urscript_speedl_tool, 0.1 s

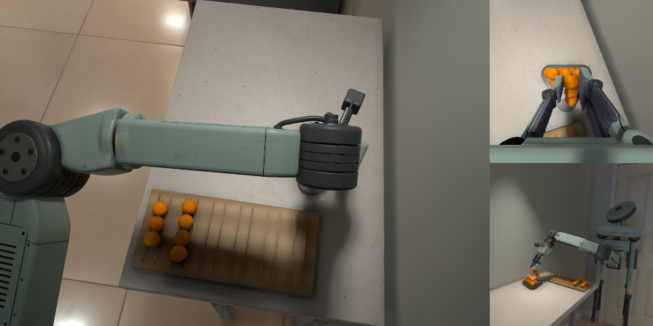R 152 596 321, 25 83 50, 90 0 -45, 24. Camera 713, 0 90 43, 100 0 0

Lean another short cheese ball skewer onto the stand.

speedl(in_tool([-0.013, 0.000, 0.098, -0.03, 0.02, -0.02]), a=5)
rq_move(223)
